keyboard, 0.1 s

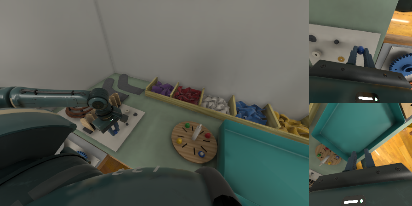R 466 228 59, -1 100 -1, 56 0 -83, 24. L -195 445 276, 0 100 0, -53 0 -85, 20. Base. Head 26 43. Camera 1329, 0 68 73, 100 0 0

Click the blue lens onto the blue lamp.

L> d25 r2 s6 x20
